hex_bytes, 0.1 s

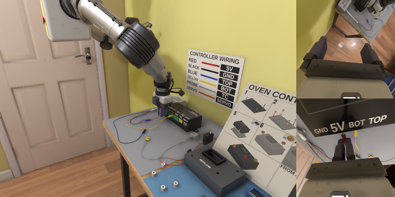R 66 408 792, 0 100 0, 49 0 -87, 7. L -36 134 1174, 39 80 -46, -54 -21 -81, 94. Base. Camera 460, 0 38 92, 100 1 0

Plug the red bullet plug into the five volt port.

800800800800800800FF4800800800800800800000800800800
